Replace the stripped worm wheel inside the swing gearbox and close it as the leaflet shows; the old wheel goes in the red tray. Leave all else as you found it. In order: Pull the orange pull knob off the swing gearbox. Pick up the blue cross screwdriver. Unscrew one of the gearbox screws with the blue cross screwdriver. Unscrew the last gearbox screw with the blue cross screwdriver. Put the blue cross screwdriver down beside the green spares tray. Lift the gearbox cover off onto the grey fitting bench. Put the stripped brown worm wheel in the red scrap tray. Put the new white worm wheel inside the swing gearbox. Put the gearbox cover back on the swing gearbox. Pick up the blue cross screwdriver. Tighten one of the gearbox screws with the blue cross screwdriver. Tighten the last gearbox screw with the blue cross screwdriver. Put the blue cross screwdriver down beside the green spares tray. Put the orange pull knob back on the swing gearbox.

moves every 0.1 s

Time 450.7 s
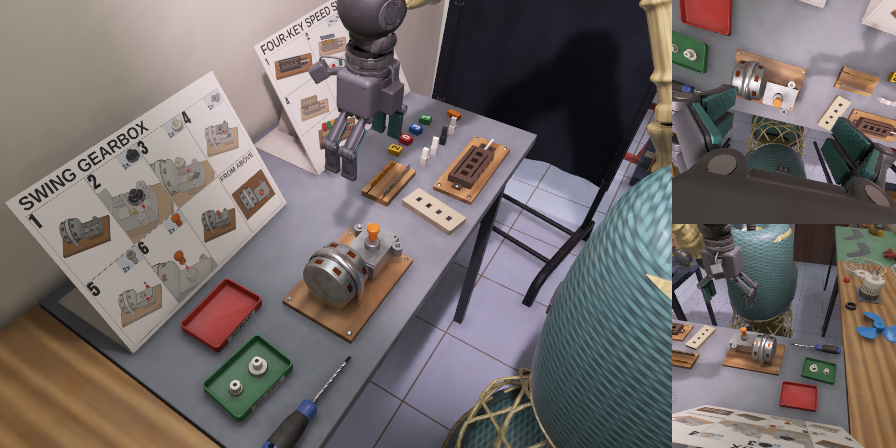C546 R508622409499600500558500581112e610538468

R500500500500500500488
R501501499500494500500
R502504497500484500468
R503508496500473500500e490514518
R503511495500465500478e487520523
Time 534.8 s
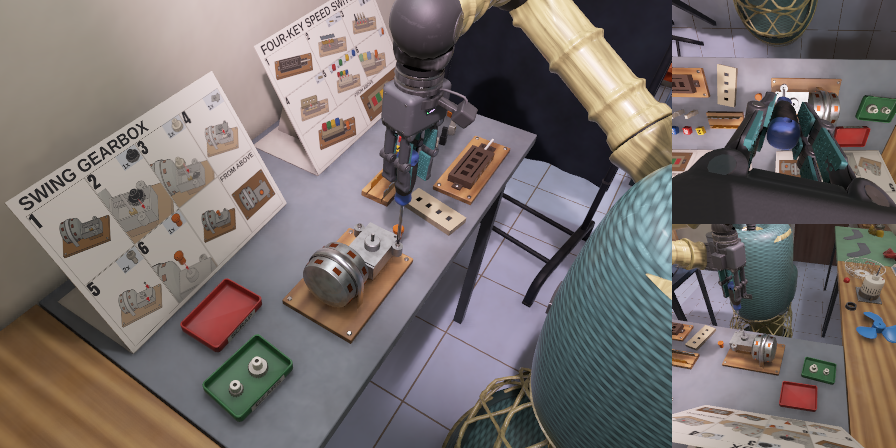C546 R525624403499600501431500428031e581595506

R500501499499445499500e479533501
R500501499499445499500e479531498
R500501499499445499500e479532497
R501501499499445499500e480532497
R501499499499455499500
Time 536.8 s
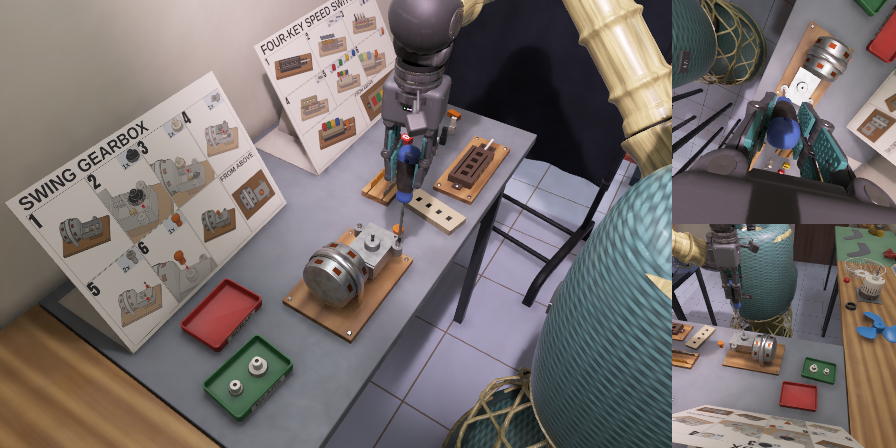C546 R525623403500600500412500548031e597570499

R500499499500557500500
R499499501500557500500e522469482
R500498500501558500500e521469479
R500499499501558501500e521468476
R500500499501558501500
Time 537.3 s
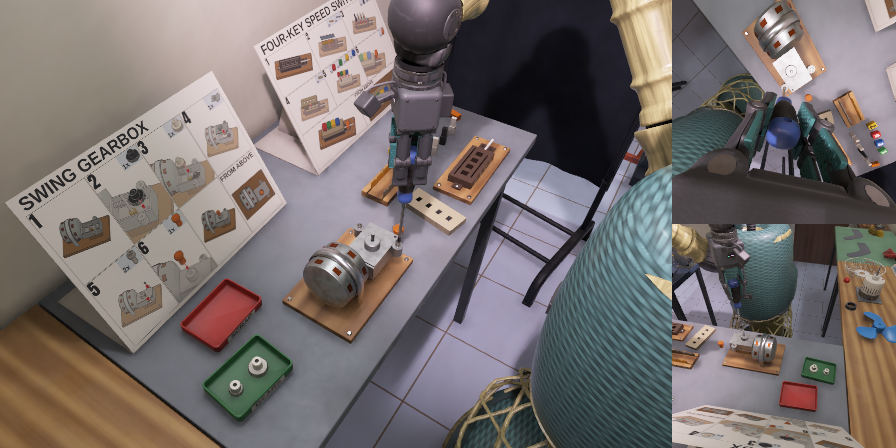C546 R524623403500600500504500600031e608553488

R501499500501557500500e522467469
R500498500501557500500e521470468
R500499500500558500500e521470464
R500499499500558501500e522470459
R500499499501558501500e521471455
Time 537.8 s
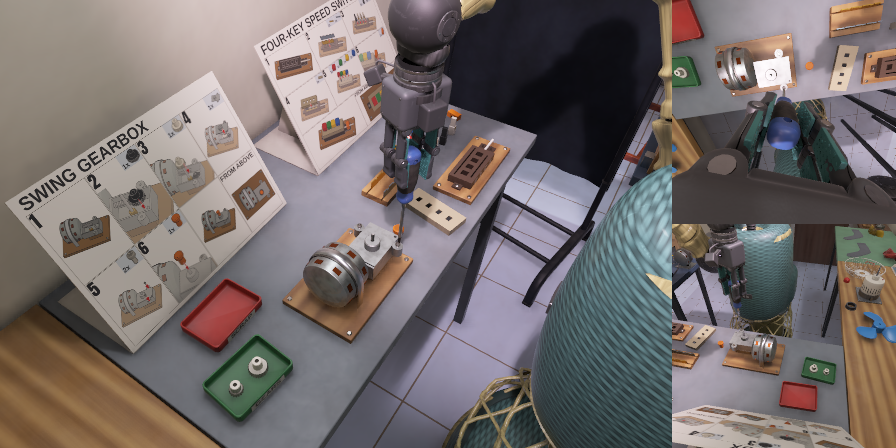C546 R525623403500600499591500541031e621536468

R500499500501556500500
R500499500501537500500e512483467
R500499500501514500500
hold
R500499500
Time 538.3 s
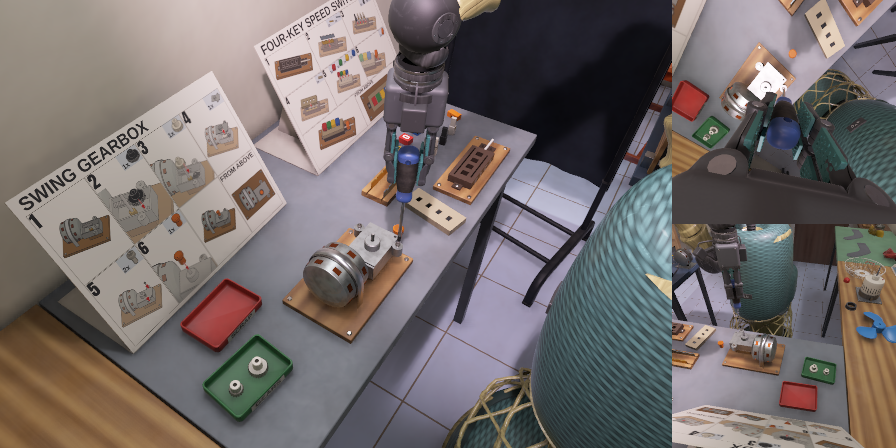C546 R524623403501600500599500486031e626528455

hold
hold
R499501499e498502505
R499502499e495505510
R499504499e494506512
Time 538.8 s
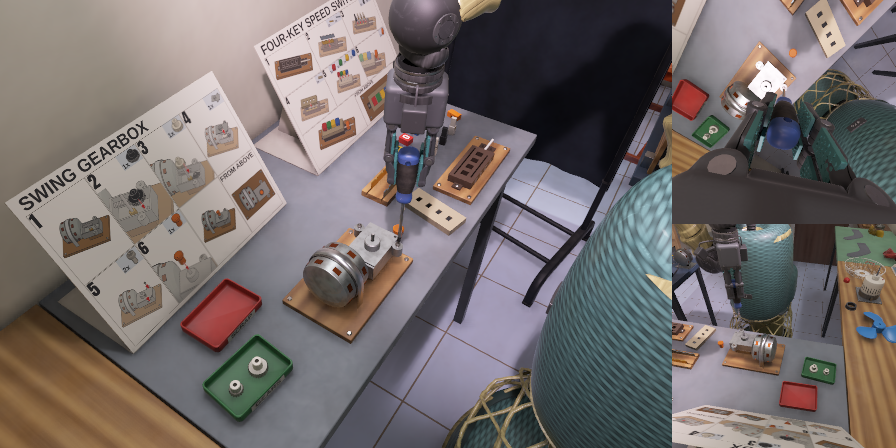C546 R524623403500600500599500486031e625529457

R500506500499496500500e493508515
R500504500499475500500e489516528
R501502499499453500500e482526542
R500502500499444500500e479531547
R500502501498443499500
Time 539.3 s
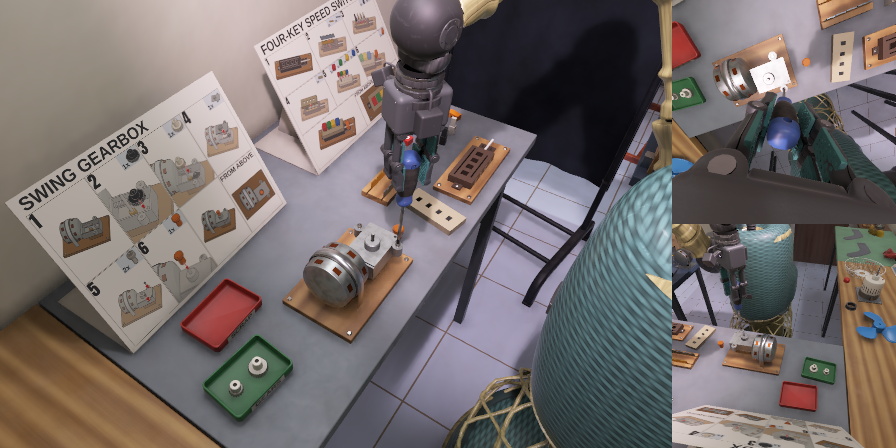C546 R525624403500600501590500544031e618539473

R500501500499448499500e481529534
R500501499499454500500e486522524
R500501500499455499500
R500502500499449499500e482528526
R500502500499444499500
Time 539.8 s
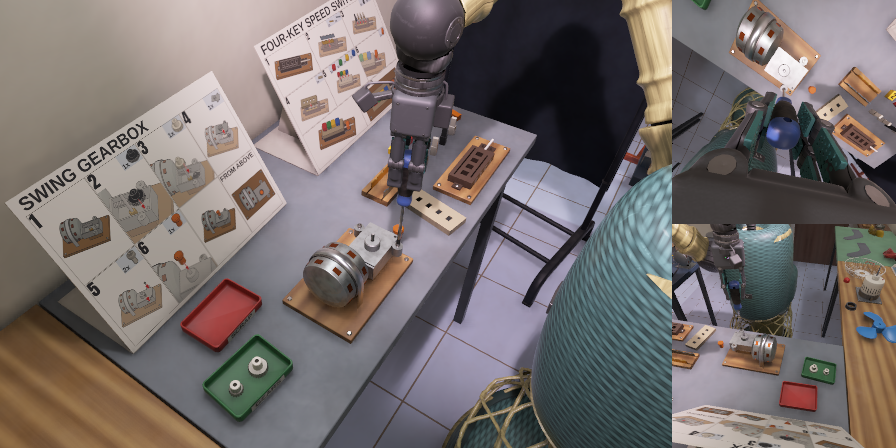C546 R525624403500600501516499599031e608552487

R500502501498442499500e478536527
R500502500498443499500e477537525
R500502500499444499500e477535521
R500502499499444499500
R500502499499445499500e478533516
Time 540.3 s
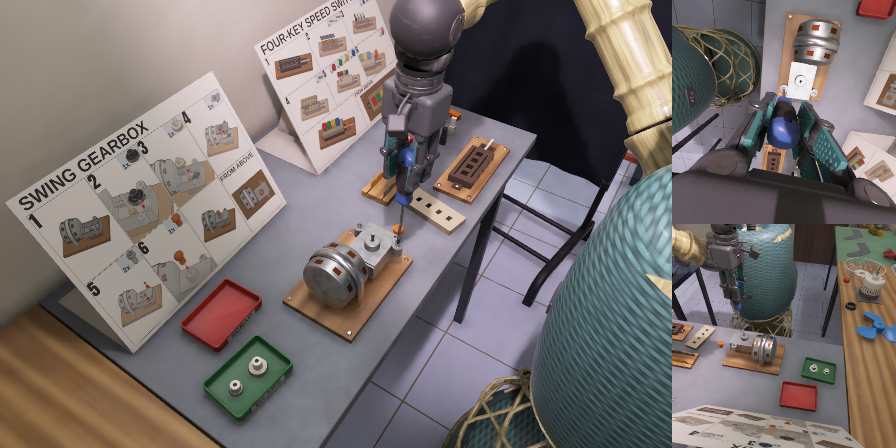C546 R525624403500600501419499559031e597570498

R500502499499445499500
R499502500498445499500e479535513
R500502499499445499500e478535511
R500502499499445499500e479533508
R499502499499445499500e479532506
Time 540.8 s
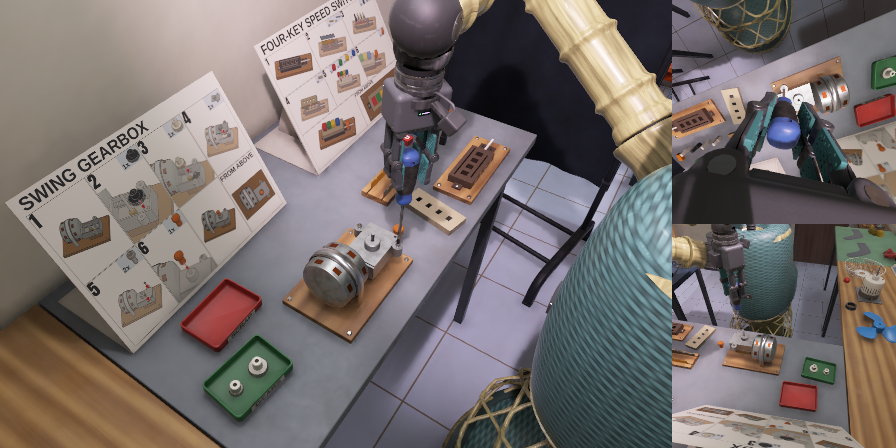C546 R525624403500600500409500459031e586588505

R500502499499445499500e479532504
R500502499499445499500e480532503
R500502499499445500500e480532502
R500502499499445500500e479533500
R500502499499445499500e480532499
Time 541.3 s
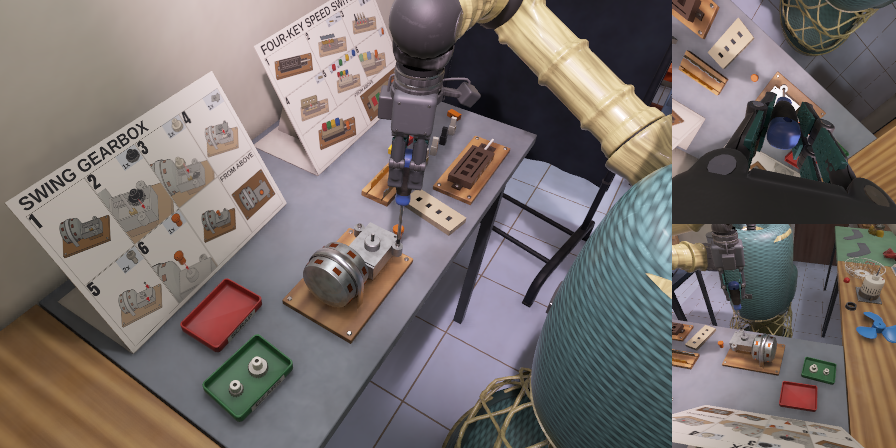C546 R525624403499600500491500400031e575605506

R500501499499445499500e480532497
R500501499499459499500
R500501499500482500500
hold
hold
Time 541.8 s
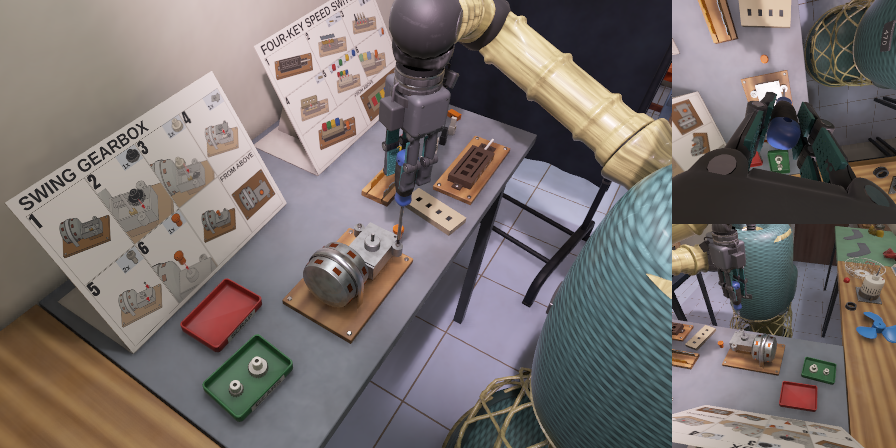C546 R525624403500600500548500412031e569614505

R500500499
R500494499e507485500
R499485498500503500500e512471498
R495474490499514502500e509463491
R490469480499526503500e503460484
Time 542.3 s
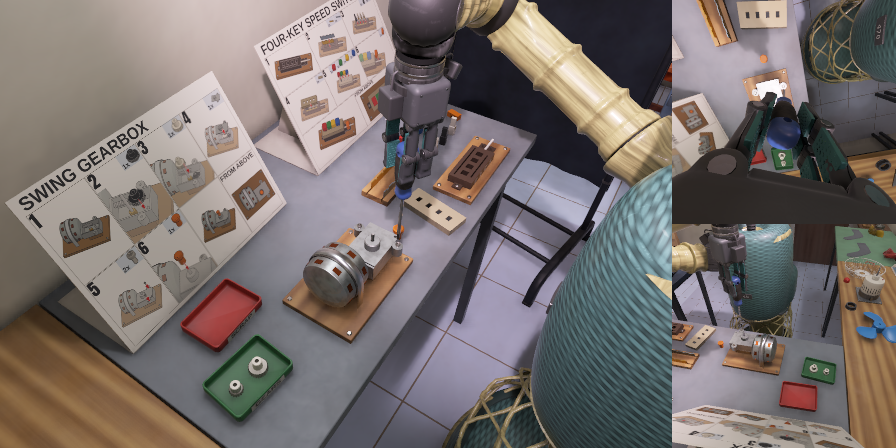C546 R524618402499600500539500408031e572603503

R485473473499535505500e499458477
R484480469500540506500e500456474
R483485467501544506500e500454469
R482488465502547507500e499453463
R481492464503549507500e498452457
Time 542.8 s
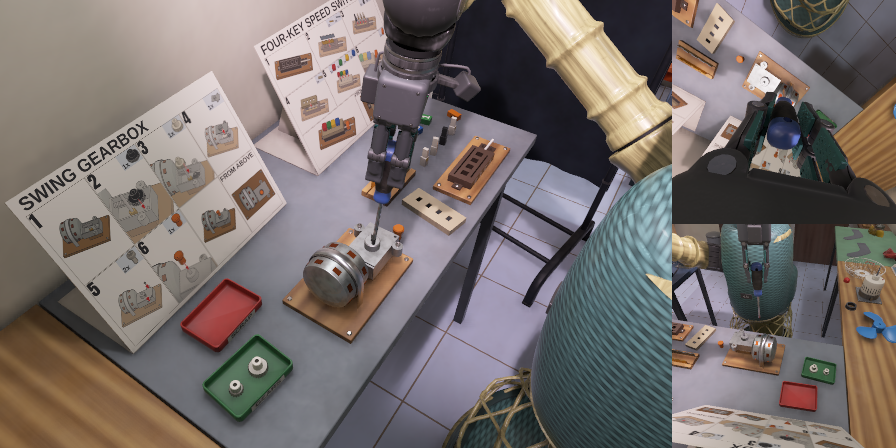C546 R515607385491599505463501407031e571578487

R481496464504549507500e498453450
R481500464505550506500e496455443
R481504463506550505500e494460437
R481509463507550503500e491467433
R481516463507550502500e488476432
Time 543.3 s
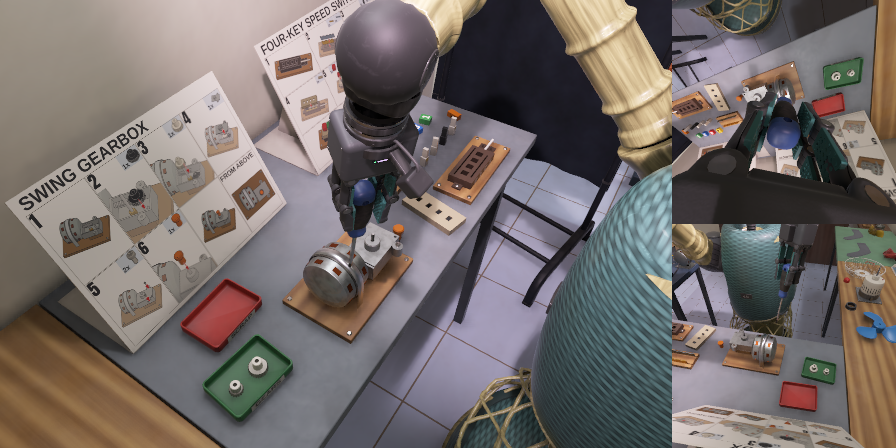C546 R504608365496597523403501477031e568556454

R482526464507549501500e484486434
R483536466506547500500e481496440
R486547472505538500500e479506454
R490553480504527500500e479512469
R496549489502516500500e482514484
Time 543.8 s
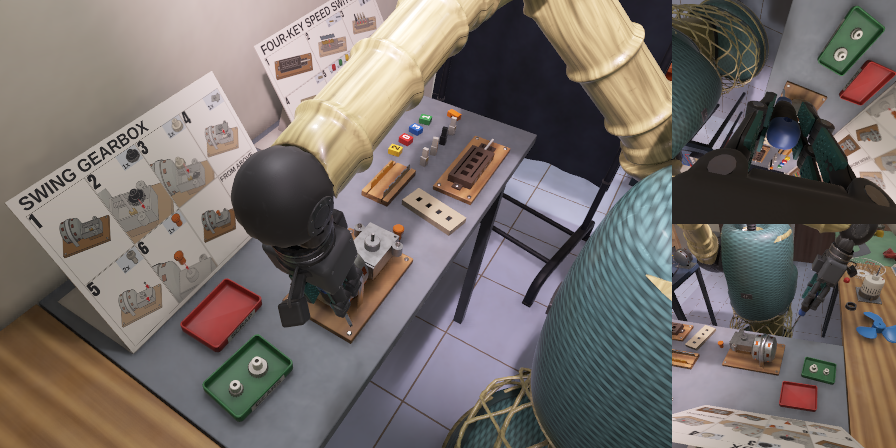C546 R496630348518594529415500552031e558555425

R499540495500507500500
R500527499499502500500
R500516500
R500511500500500500500e493508504
R500511498e490512506
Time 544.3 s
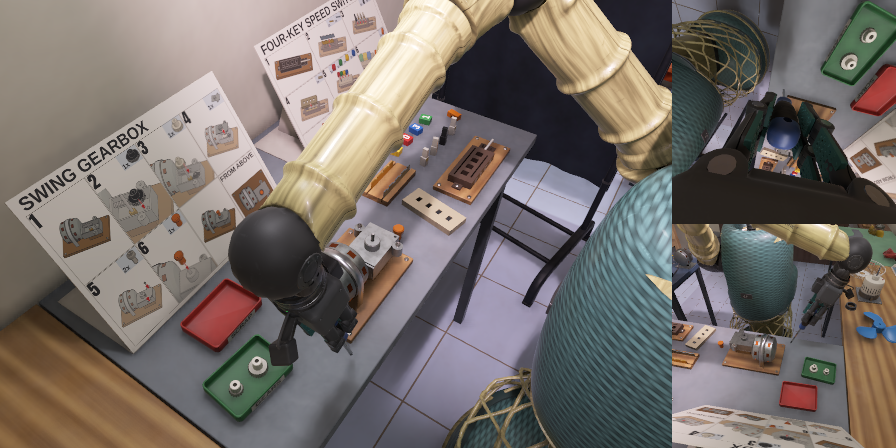C546 R495644346520594528419500558031e553560424

R493512491498500502500e490512501
R487513482495500503500e489511494
R484517476493500505500e489511493
R484521476492500505500e487515497
R485524479492500505500e480527506
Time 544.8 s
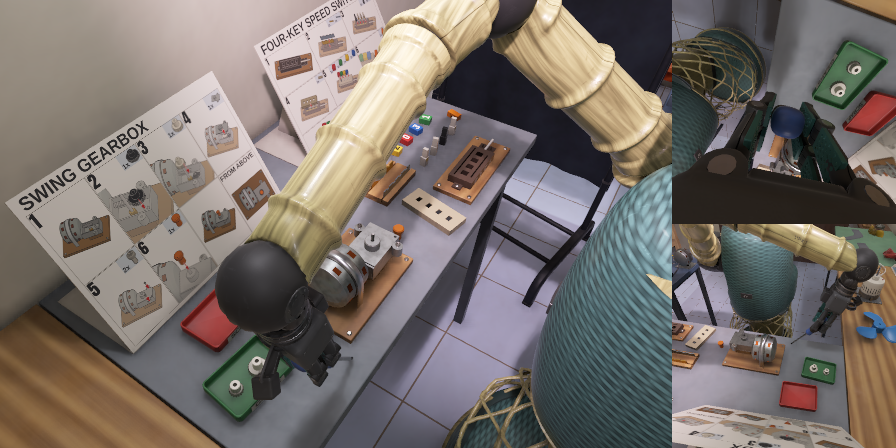C546 R489652337515596522419500558031e546567421

R486526480492500506500e476537514
R487529482491500506500e481532513
R489529484491500506500e488521507
R491530486493500506500e491516504
R492531488493500506500e492515506
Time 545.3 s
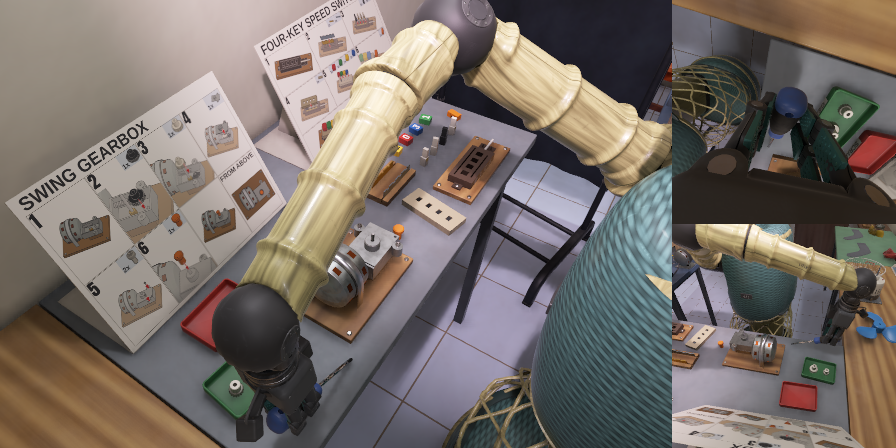C546 R482667328507599510419500558032e537581423

R494527492493500505500
R496522495494500504500
R498519496495499504500
R498517497496500503500
R499510498497500502500
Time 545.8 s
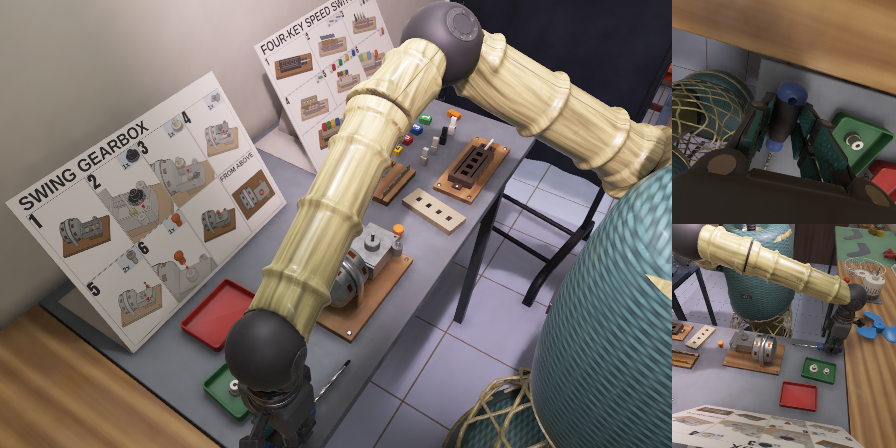C546 R480679325502600502419500558032e534586424

hold
R500500500498500502500
hold
R500501500498500501512
hold
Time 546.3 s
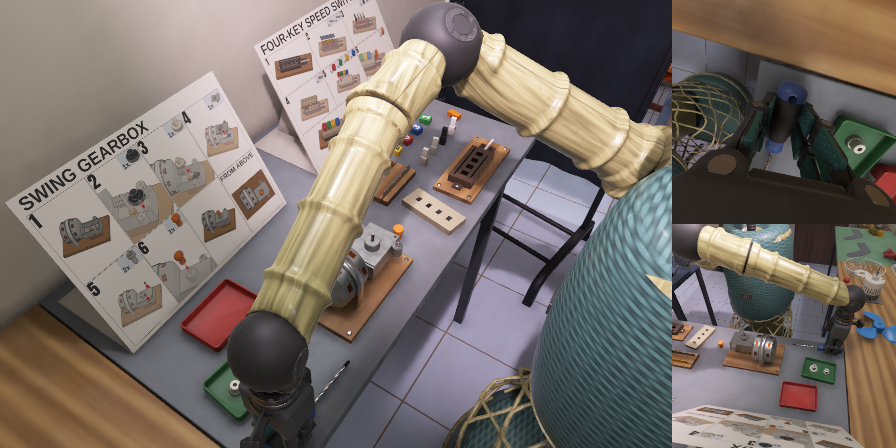C546 R480680325501600501419500558033e534587425

hold
hold
hold
hold
R499492500e501499502
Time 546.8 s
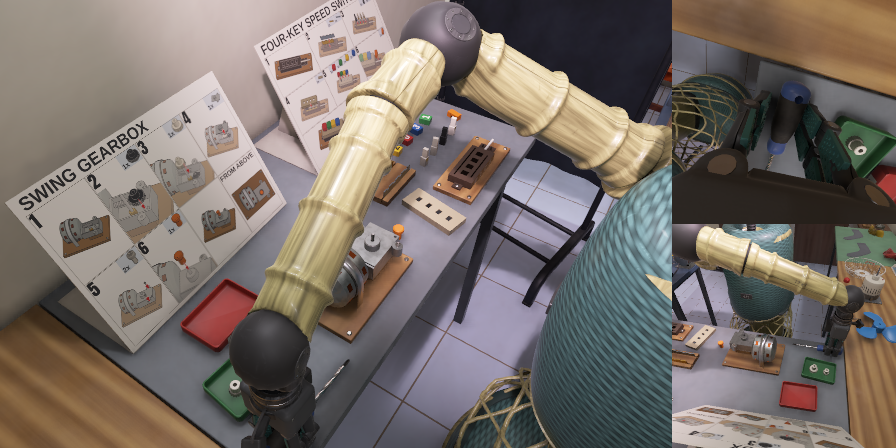C546 R480680325500600500419500558043e534587426

R499483500e502496503
R500479500e504493502
R501477502e506490503
R505471510e510486511
R510465521500501500500e515482522
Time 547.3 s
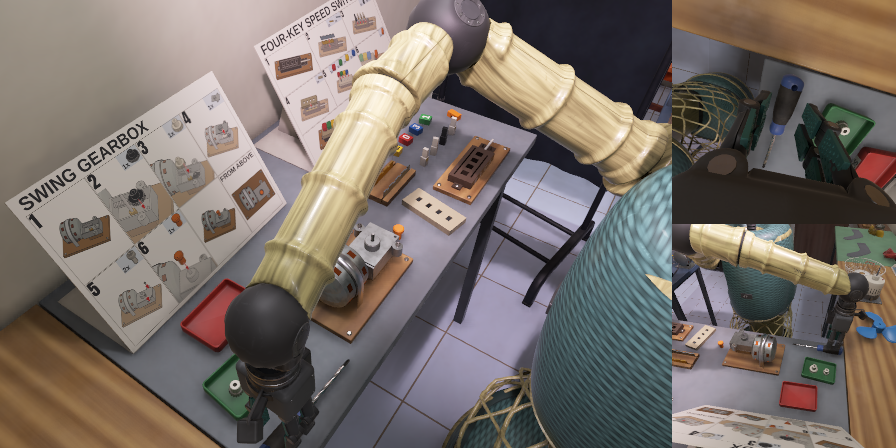C546 R480668326500600500419500558043e537582429

R515466534e520481533
R518471543500501500500e524482541
R520476548500501499500e526485545
R521479550500501499500e528488546
R522482550e529490546
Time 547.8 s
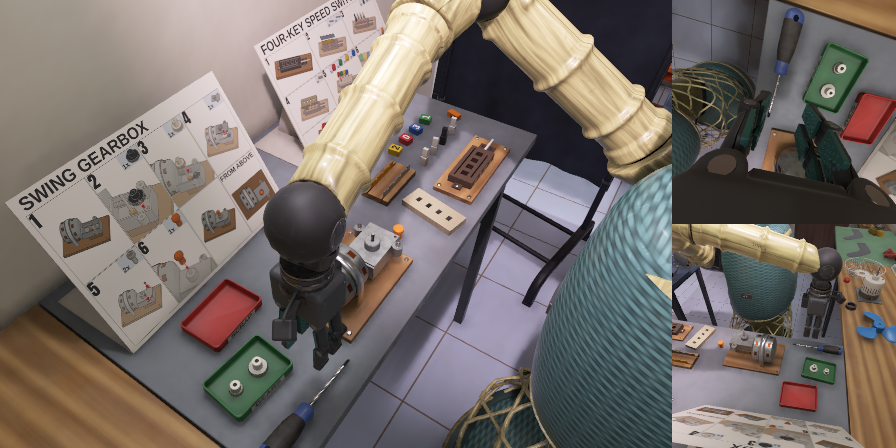C546 R490653350499600499420500560043e551572451

R522484551501501499500e531492545
R522487552501502499500e532495544
R523491553e534498545
R523494553500501499500e535500544
R523497553500501499500e536503543
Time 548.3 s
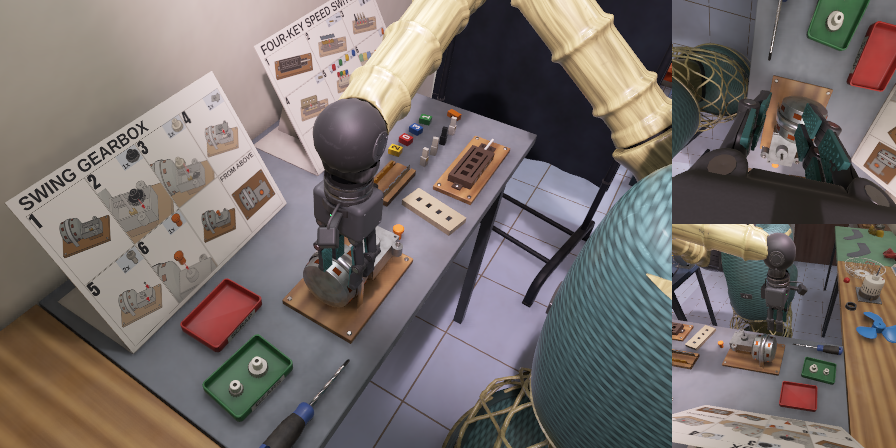C546 R503646378499600499421500561043e570570477

R522502553501501499500e536506541
R521509550501501499500e534510538
R517520540e525513531
R512528527500501499500e513514522
R506528513e502512511
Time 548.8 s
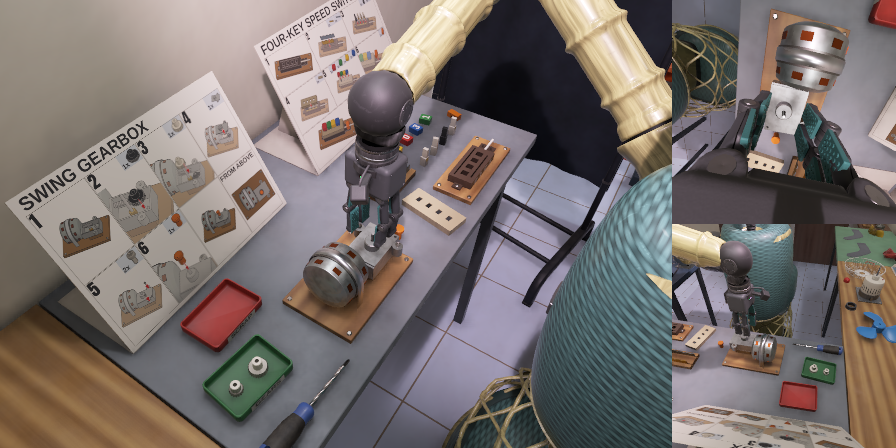C546 R513654402500600499422500563043e585576496

R502523504e496508503
R501513500501500500500e496504500
hold
hold
hold
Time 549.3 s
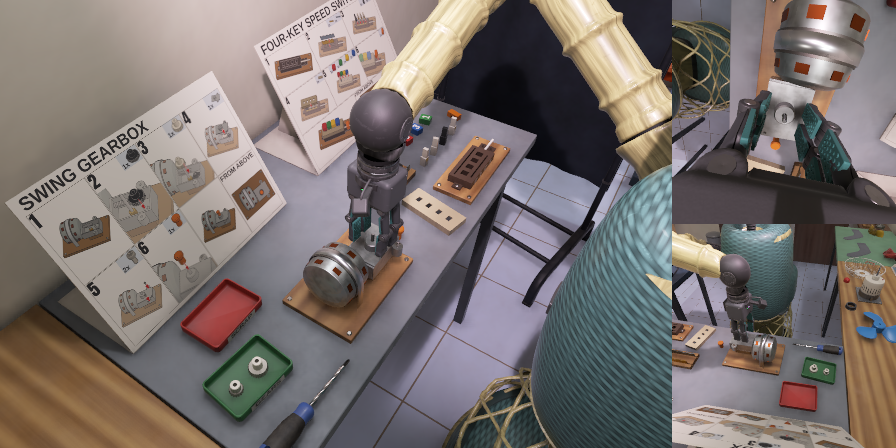C546 R513660403500600500422500563043e584578497

R499506500
R500510500500500500485
R500507500
R500502500
hold
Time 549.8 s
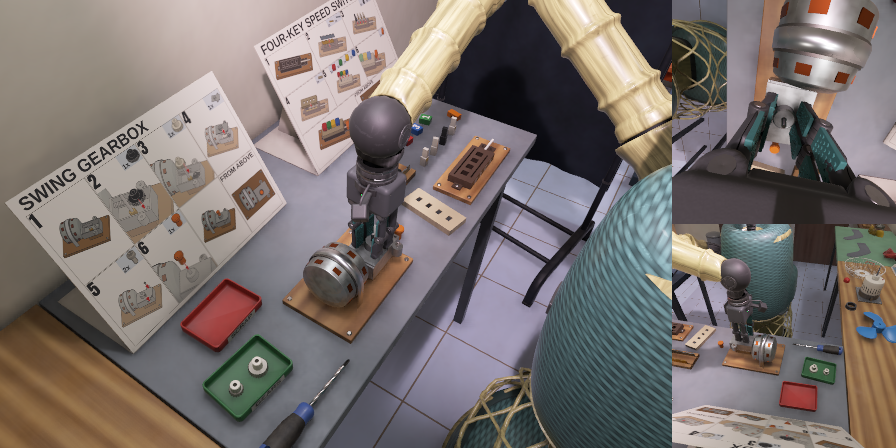C546 R513663403500600500422500563028e583579497

R500500500500500500496
hold
R500500500500500500490
R500500500500500500490
R500500500500500500490
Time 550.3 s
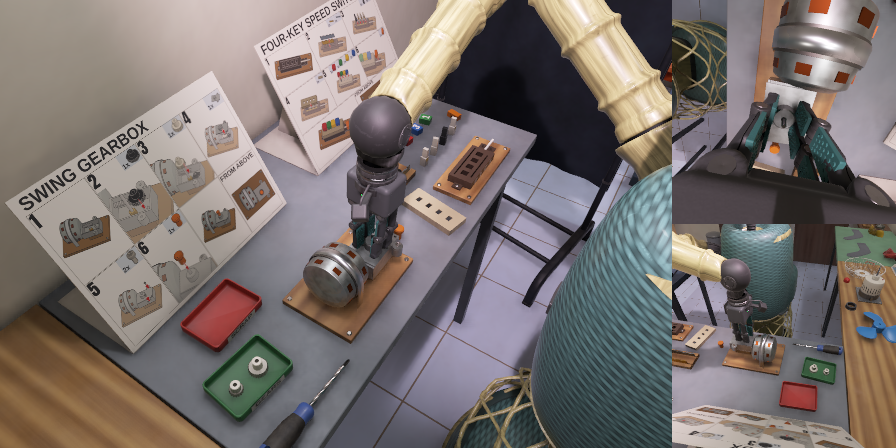C546 R513663403500600500422500563025e583579497

hold
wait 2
R500496500
R500492500
R500493500
hold
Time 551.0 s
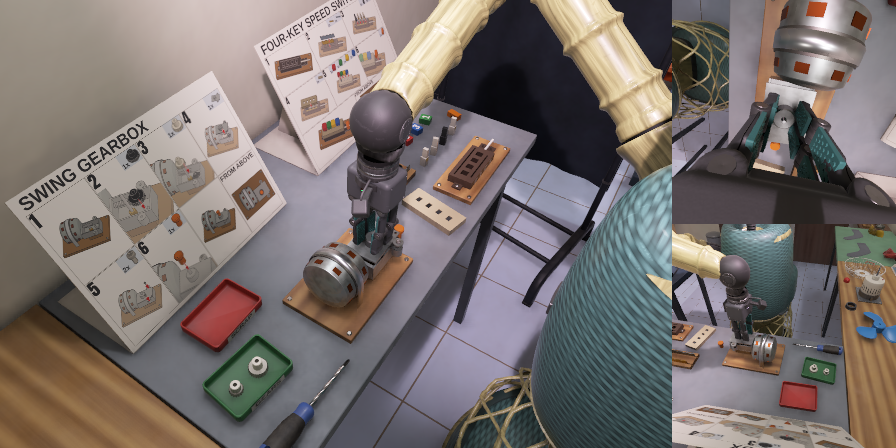C546 R513661403500600500422500563025e584578497

hold
R500492499e501499500
R500484499e503497500
R500480500
R499479501500502499500
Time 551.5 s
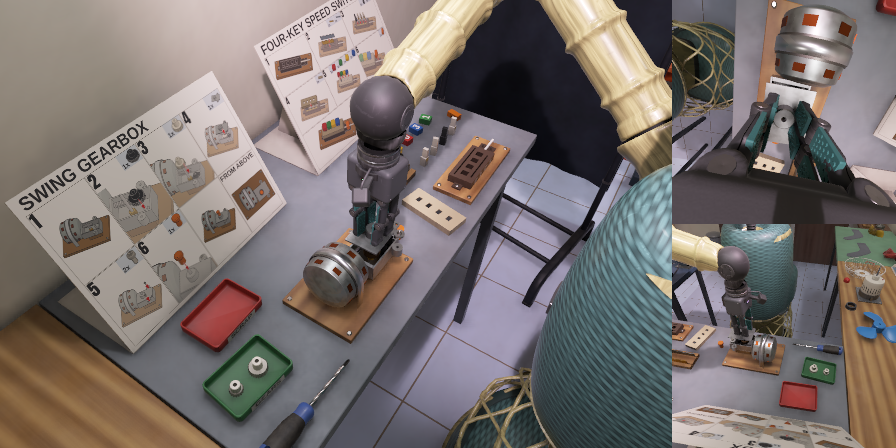C546 R513654403500600500423500563025e585576497

R492474505501512499500
R485469511502524498500e507481488
R481475515503533497500e504481486
R477485517503539497500e500482484
R476494518502541497500e498485484
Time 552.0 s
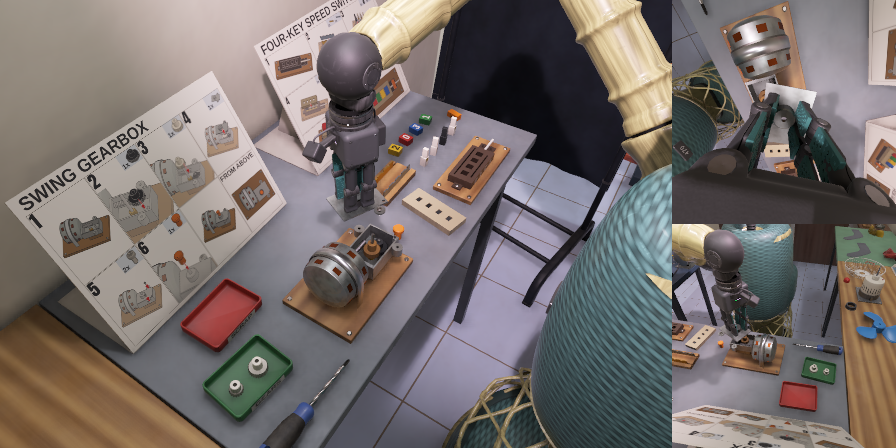C546 R503642410506600501469501595025e588567490

R476500518501540497500e496489486
R476508518501540497500e493494488
R476517518501540496500e490498490
R478531517500539496500e487504494
R480542515499536498500e486509498
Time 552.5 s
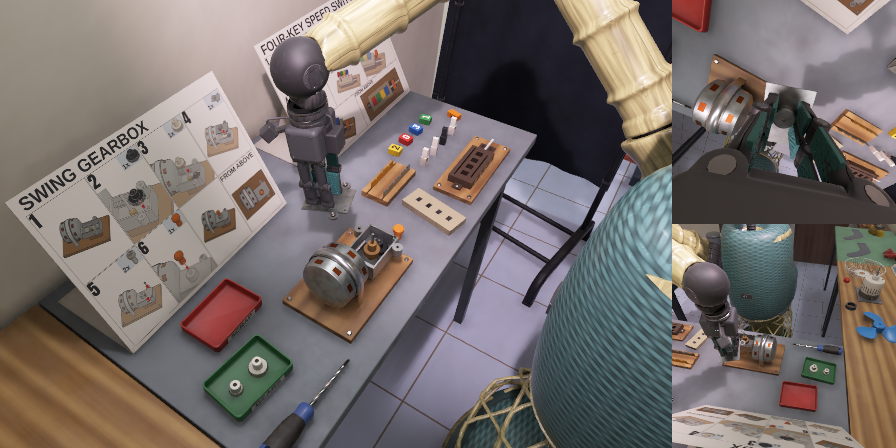C546 R490652420513599494543500590025e583565484

R485551512499527499500e485514501
R490554508500517499500e483517502
R495546503500509500500e486515503
R499534501e490511503
R501520500e495507502
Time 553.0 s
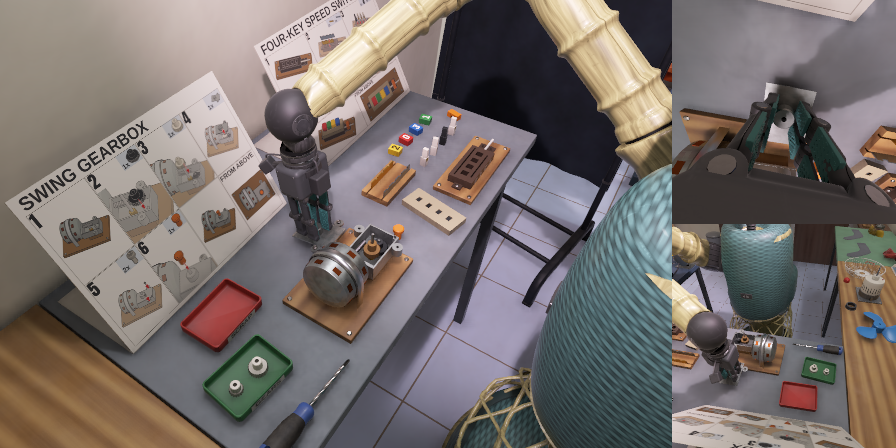C546 R486676423512599490563500578025e575573485

R501511499e497504501
R501506499500500500500e498503500
R500505500
R500504500
hold
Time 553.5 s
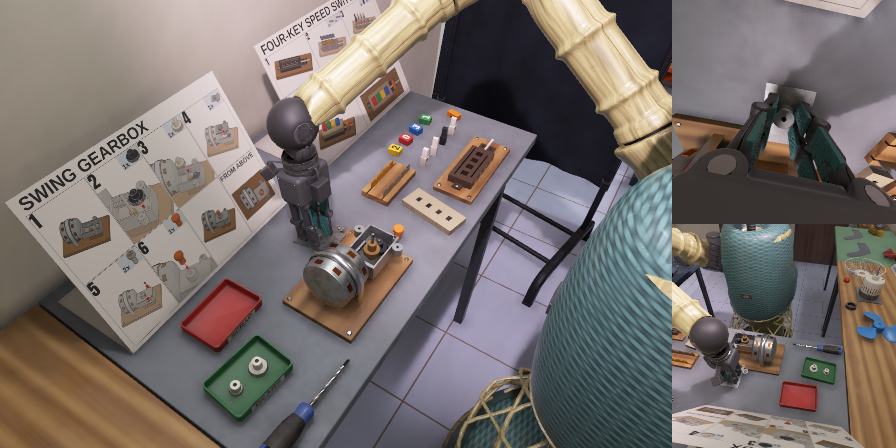C546 R486679423512599490563500578025e574574485

hold
R500501499500500500516
hold
hold
hold
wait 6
